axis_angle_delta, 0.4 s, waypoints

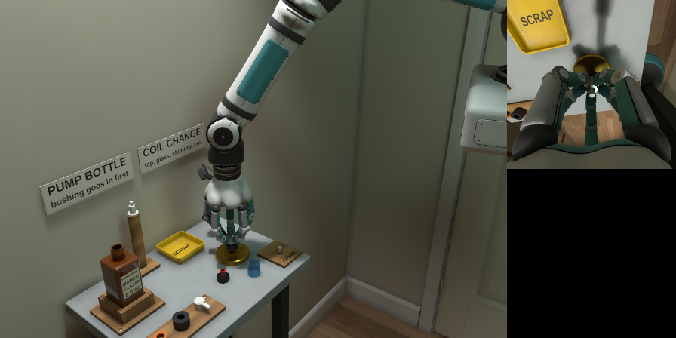R 605 223 59, 0 0 -100, -99 -17 0, 22, tips 0 -19 145, 17 -5 145, 11 16 146, -12 16 145, -17 -6 145. Camera 169 1004 641, 39 -82 -43, -91 -42 -3

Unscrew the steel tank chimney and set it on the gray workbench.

position: 0.0 0.0 0.0; rotation: 0.01 0.00 -1.00 37.9; gripper: 2.1; thumb: 0.0 0.1 0.0; index: -0.1 0.0 0.0; middle: 0.0 -0.2 0.0; ring: 0.1 0.0 0.0; little: 0.0 0.0 0.0
